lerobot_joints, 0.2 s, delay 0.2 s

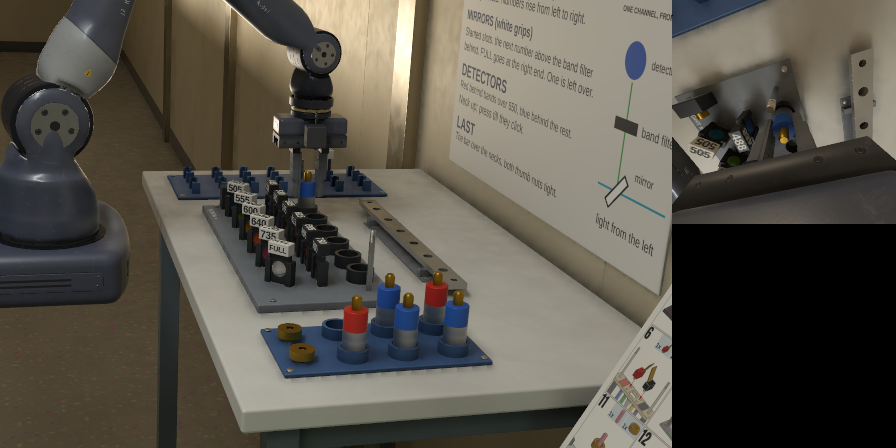R joints -9 31 97 0 51 99, 467 67 58, 1 0 -100, 100 0 1, 27. Torso joints 483. Base. Camera 37 -1519 505, 28 91 -29, 96 -27 6
{"j1.pos": -9.3, "j2.pos": 31.5, "j3.pos": 96.8, "j4.pos": 0.0, "j5.pos": 51.2, "j6.pos": 99.1, "grip.pos": 25, "t1.pos": 483.0, "forward.pos": 0.0, "left.pos": 0.0, "turn_left.pos": 0.0}

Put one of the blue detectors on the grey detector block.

{"j1.pos": -9.2, "j2.pos": 31.5, "j3.pos": 96.9, "j4.pos": 0.0, "j5.pos": 51.2, "j6.pos": 99.1, "grip.pos": 38, "t1.pos": 483.8, "forward.pos": 0.0, "left.pos": 0.0, "turn_left.pos": 0.0}
